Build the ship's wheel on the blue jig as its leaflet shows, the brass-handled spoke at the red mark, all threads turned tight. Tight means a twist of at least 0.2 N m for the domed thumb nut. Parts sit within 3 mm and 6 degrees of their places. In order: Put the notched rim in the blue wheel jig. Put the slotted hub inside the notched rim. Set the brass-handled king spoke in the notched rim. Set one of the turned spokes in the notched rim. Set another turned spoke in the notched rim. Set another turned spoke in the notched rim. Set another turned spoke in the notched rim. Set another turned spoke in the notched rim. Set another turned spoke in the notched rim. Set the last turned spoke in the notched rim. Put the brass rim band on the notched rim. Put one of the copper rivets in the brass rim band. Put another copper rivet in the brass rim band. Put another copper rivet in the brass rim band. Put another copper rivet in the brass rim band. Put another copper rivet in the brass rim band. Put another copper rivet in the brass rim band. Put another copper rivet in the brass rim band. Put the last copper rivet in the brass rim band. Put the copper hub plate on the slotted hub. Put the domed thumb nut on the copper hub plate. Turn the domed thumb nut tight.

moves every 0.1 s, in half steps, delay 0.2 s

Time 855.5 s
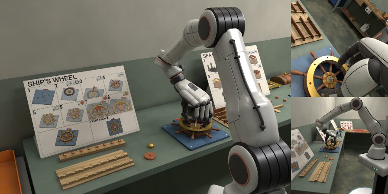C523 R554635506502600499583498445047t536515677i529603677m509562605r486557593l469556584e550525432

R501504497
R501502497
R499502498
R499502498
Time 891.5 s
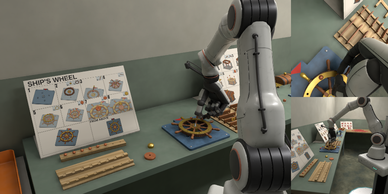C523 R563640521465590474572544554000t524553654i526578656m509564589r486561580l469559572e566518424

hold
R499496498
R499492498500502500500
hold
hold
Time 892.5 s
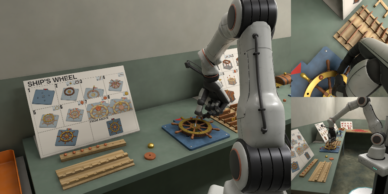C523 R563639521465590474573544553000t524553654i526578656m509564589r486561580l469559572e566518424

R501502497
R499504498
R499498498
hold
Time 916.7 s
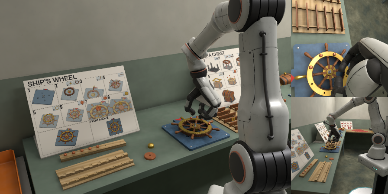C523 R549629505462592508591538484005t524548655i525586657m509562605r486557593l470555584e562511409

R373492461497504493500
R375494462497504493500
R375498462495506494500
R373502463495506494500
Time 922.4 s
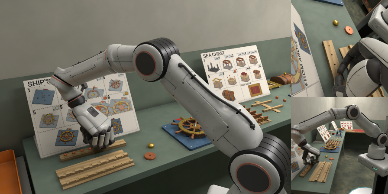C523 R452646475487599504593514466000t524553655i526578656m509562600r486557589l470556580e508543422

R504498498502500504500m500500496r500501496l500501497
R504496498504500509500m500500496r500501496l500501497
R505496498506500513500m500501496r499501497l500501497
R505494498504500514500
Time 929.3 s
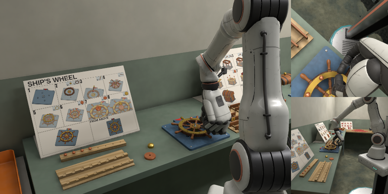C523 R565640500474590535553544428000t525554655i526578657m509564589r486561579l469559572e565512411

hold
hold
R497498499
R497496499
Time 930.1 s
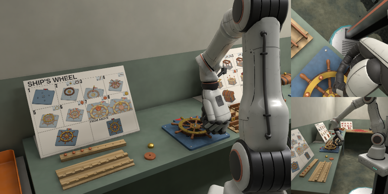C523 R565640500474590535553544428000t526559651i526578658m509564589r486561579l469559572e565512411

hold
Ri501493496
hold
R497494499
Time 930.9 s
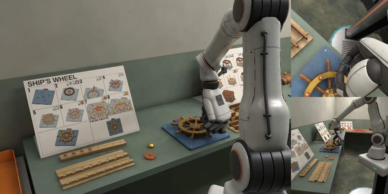C523 R565639500474590535553544428000t526560652i526577657m509564589r486561579l469559572e565512410

hold
R497496499
hold
hold
R499502498
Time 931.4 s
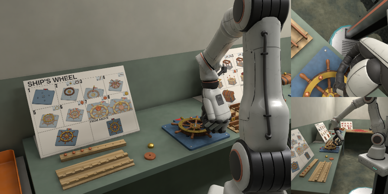C523 R565639500474590535553544428000t526560652i526577657m509564589r486561579l469559572e565512410

R499504498
hold
R500502500
R498504501
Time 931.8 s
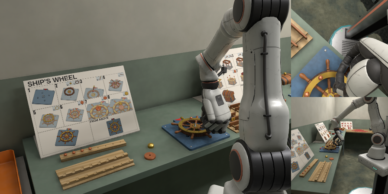C523 R564639500474590535553544428000t526560652i526577657m509564588r486561579l469559572e565512410

R499498498
R499498498
hold
hold
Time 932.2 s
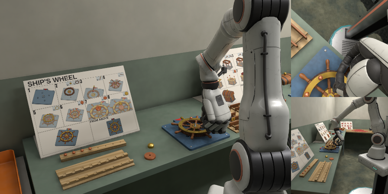C523 R565639499474590535553544428000t526560652i526577657m509564588r486561579l469559572e565512410

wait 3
Rt499500501i501496497m500499503r500500502l501499502
R498498501t499495502i500501498m500499507r500498506l501499504
Rt499491503i499506499m500500509r500497512l501499507
Rt499490503i499507500m500498509r500498507l501498507
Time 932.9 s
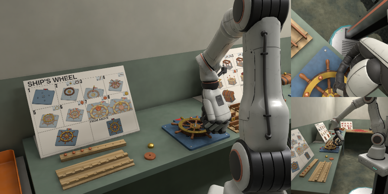C523 R565639499474590535553544428000t525560652i526577657m509563590r486560581l469559573e565512410

Rt499493502i499505500m500500504
Rm500500503r500500503l500499502
Rt500499500m500500503l500500502
Rm499500503r500500503l500500502
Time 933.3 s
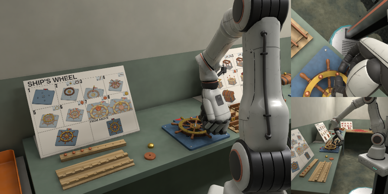C523 R564639500474590535553544428002t524550655i525584657m509562599r486558589l470557581e565512411

Rm499500503r500500502l500500502
Rm500500503l500499502
Ri500499500m500500503
Rl501499501
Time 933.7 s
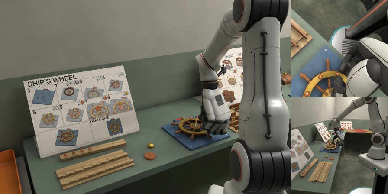C523 R564639500474590535553544428003t524549655i525585657m509562603r486558593l469557583e565512411

Rt500499500i500501500
R498488496i500501500
R494472492
R470464478499496498500
R440468464497490497500
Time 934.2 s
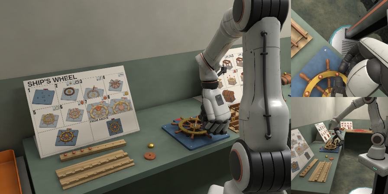C523 R564639500474590535553544428004t524548655i525586657m509562605r486558594l470555584e565512410

R414476451495486494500
R396482446493484494500
R386488447493484494500
R384492452493484494500
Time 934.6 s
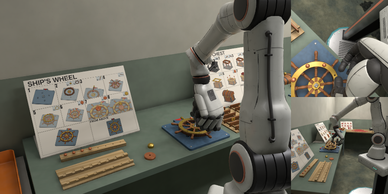C523 R553632492474591532559541431005t524548655i525586657m509562605r486557594l470555584e562509403

R381494455491482495500
R378496459491482495500
R379500465494482496500
R374502469494482496500
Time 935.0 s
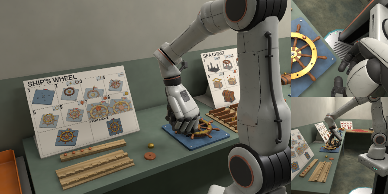C523 R527630481476594524570534437005t524548655i525586657m509562605r486557594l470555584e557510401

R375504476491482495500
R375504480493482494500
R371508486494482496500
R373510492494482496500
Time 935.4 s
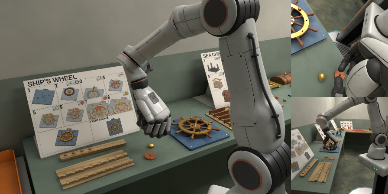C523 R500630473479597516579526445005t524548655i525586657m509562605r486557594l470555584e544513406

R373514496496482495500
R372518499496482495500
R380524506497484497500
R386528510498484496500
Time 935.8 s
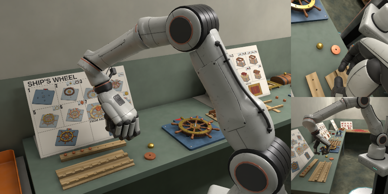C523 R472632470484598509588519455005t524548655i525586657m509562605r486557594l470555584e525524414

R412534509499488498500
R446536507500492500500
R475526507
hold
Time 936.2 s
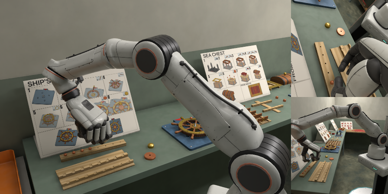C523 R448639471489599505593512465005t524548655i525586657m509562605r486557594l470555584e506543420

hold
hold
hold
hold
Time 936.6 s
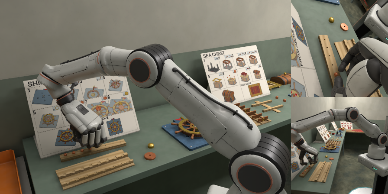C523 R445642472489599505593513466005t524548655i525586657m509562605r486557594l470555584e504547420

hold
R503498501
hold
hold
hold
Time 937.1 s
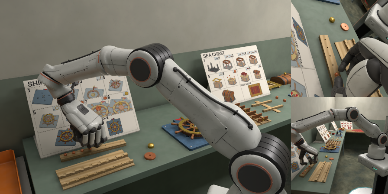C523 R445642472488599505593513466005t524548655i525586657m509562605r486557594l470555584e504547421

R504500498
R506504499
R508508499499500503500
R506508499
R504508498
R502508499
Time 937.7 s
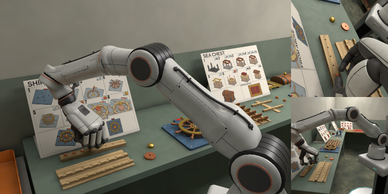C523 R445643472487599505593514466005t524548655i525586657m509562605r486557594l470555584e505546421

R502508499
R502506499
R502506499
R502506499
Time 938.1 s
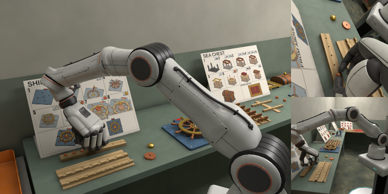C523 R445645472487599505593514466005t524548655i525586657m509562605r486557594l470555584e504547421

R502504499
R502498499
hold
hold
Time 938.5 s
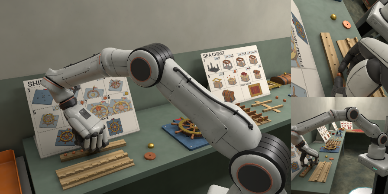C523 R446646472487599505593514466004t524548655i525585656m509562605r486557594l470555584e504547421

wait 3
Rt500505500i500496500
Ri500495500
Rt500505500
Rt500503500i500495500
Rt500503500i500495500
Rt500499499i500499499
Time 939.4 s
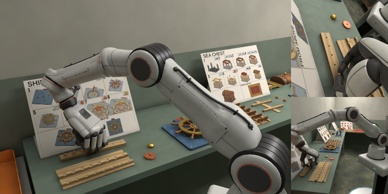C523 R446646472487599505593514466000t524552655i526582657m509562605r486557594l470555584e504547421

Rt501501498i501498498m500500499r500500499l500500499
Rt501502498m500500496r500500496l500501497
Rt501504498i501496498m500500495l501501496
Rm500500495r500500496l501501496
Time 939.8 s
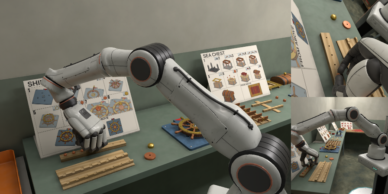C523 R446646472487599505593514466000t524553655i526580657m509562605r486557594l470555584e504547421

Rt500505498i500496498m500500495r500500496l501501497
Ri500496498m500500496r500500496l500501497
Rt501506498m500500496r500501496l500501497
Rm500500496r500501496l500501497
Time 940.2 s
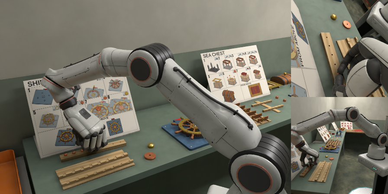C523 R445646472487599505593514466000t524553654i526579656m509562598r486557588l470557579e504547421

R502498499501500502500m500500496r500501496l500501497
R504496500503500507500m500500496r499501496l500501497
R506494499505500511500
R505494498506500513500m500502498r499502498l500501498
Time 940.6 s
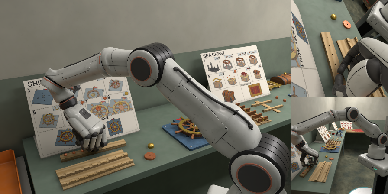C523 R445646472486599505593515466000t524554654i526579656m509562593r486558583l469558575e504546421

R505494498504500514500
R505494498505500515500
R505490498506500517500
R505484498506500517500
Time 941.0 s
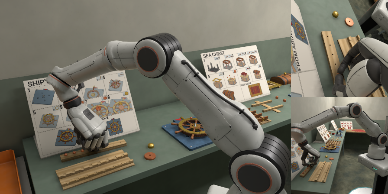C523 R446646472477597509591524467000t524554655i526579656m509563590r485560580l469559572e509539418

R513476499504502514500
R531462501503508507500
R557452509502516504500
R592456518501526502500
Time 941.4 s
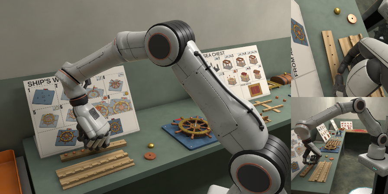C523 R446643472467593513588536468000t524554655i526579655m509564590r485560580l469560572e517531415

R617466521500534500500
R626474522500536500500
R631480522500538500500
R632488524500538500500
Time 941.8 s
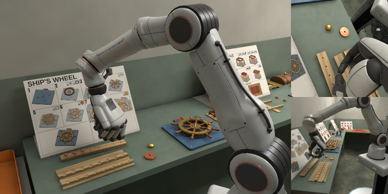C523 R461634475466592520581539456000t524554655i526579655m509564590r485560580l469560572e530521412

R629492523500538500500
R632494524500540500500
R627496523502538499500
R629500523501538497500
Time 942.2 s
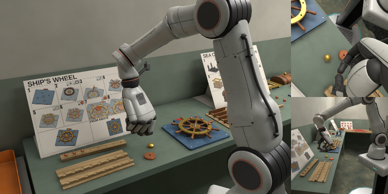C523 R493630482472591530561541433000t524554655i526579655m509564590r485560580l469560572e545514407

R629502523501538497500
R627504523501538497500
R628510525502540499500
R622516526502538499500
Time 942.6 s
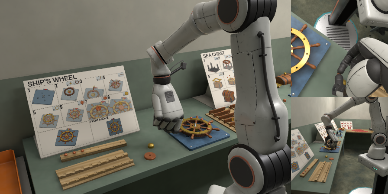C523 R522630487481590538539543418000t524554655i526579655m509564590r485560580l469560572e556511404

R607520522503532497500
R577526515503524497500
R545524508501514497500
R519512502
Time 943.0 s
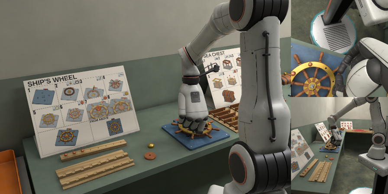C523 R546633493490590543517544412000t524554655i526579655m509564590r485560580l469560572e562510405

R503502501
Rt501506496i501496499m500500499r500501499
hold
hold
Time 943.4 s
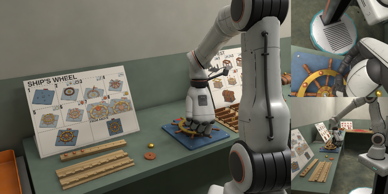C523 R555637494494590544510544411000t524554655i526579655m509564590r485560580l469560572e563511407

hold
R499500498
hold
hold
R499498498
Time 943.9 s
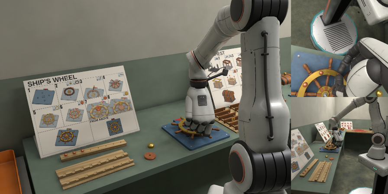C523 R555637494495590544510544411000t524554654i527578656m509564589r486561580l469560572e563511408

R497502499
R497506499
R497510499
R499508498
R500506500
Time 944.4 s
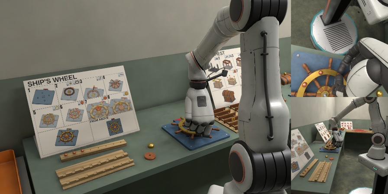C523 R554638494495590544510544411000t524554654i527578656m509564589r486561580l469560572e562511408

R500504500
hold
R499502498
R499504498
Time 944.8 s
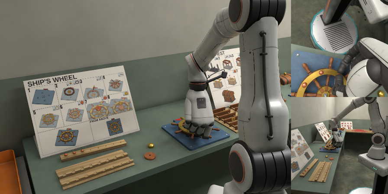C523 R554640494495590544510544411000t524554654i527578656m509564589r486561580l469560572e562511409

R499504498
R499502498
hold
hold
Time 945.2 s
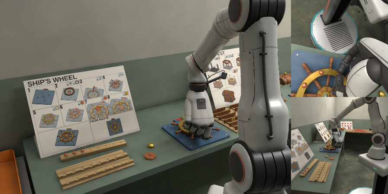C523 R554640494495590544510544411000t524553654i527578656m509564589r486561580l469560572e562512410

Ri500497499
Rt500503499i500499500
Rt500499500i501500500
Ri500501500
Rt500498500i500502500
